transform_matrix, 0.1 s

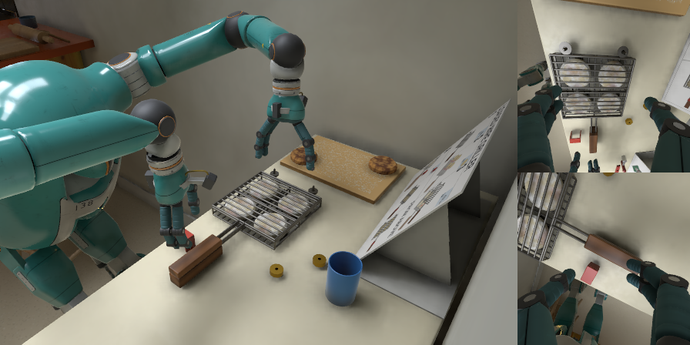R 467 -81 94, 9 11 -99, 27 -96 -8, 74, tips 0 -50 146, 12 40 147, -12 41 147. L 569 176 133, 8 -17 -98, 96 -23 12, 119, tips 0 68 145, 12 -67 147, -12 -68 147. Base. Camera 832 -554 608, -34 76 -56, 91 41 0
right matrix: 0.959 0.267 0.091 0.467 0.257 -0.960 0.110 -0.081 0.117 -0.082 -0.990 0.094; gripper: 0.074; thumb: 0.000 -0.050 0.146; index: 0.012 0.040 0.147; middle: -0.012 0.041 0.147
left matrix: 0.250 0.964 0.084 0.569 0.957 -0.234 -0.171 0.176 -0.145 0.123 -0.982 0.133; gripper: 0.119; thumb: 0.000 0.068 0.145; index: 0.012 -0.067 0.147; middle: -0.012 -0.068 0.147
base: 0.000 0.000 0.000

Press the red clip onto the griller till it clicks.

right matrix: 0.904 0.416 0.102 0.460 0.401 -0.905 0.143 -0.077 0.152 -0.088 -0.984 0.094; gripper: 0.062; thumb: 0.000 -0.041 0.146; index: 0.012 0.035 0.147; middle: -0.012 0.036 0.147
left matrix: 0.251 0.964 0.085 0.568 0.957 -0.234 -0.171 0.176 -0.145 0.124 -0.982 0.133; gripper: 0.118
